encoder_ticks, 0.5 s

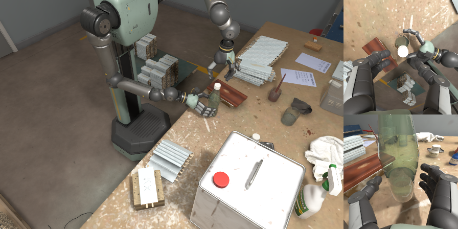R joints -4 -2 -7 102 -24 -24 91, 620 -29 70, 83 50 -26, 51 -86 0, 87, tips 0 -53 145, 23 51 147, 0 52 147, -23 51 147. L joints 117 -7 -124 58 -72 42 -162, 625 -13 263, 0 0 -100, -72 -69 0, 56, tips 0 42 145, 23 -31 147, 0 -31 147, -23 -102 129. Torso joints 761. Camera 910 -822 938, -37 53 -76, 81 58 1
2006,2027,1963,3212,1771,1772,3088,87,0,-53,145,23,51,147,0,52,147,-23,51,147,3384,1970,634,2712,1231,2529,200,56,0,42,145,23,-31,147,0,-31,147,-23,-102,129,761

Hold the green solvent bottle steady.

2006,2027,1963,3211,1772,1772,3087,83,0,-50,145,23,49,147,0,49,147,-23,49,147,3384,1970,634,2712,1231,2529,200,45,0,33,145,23,-29,147,0,-29,147,-23,-103,129,761
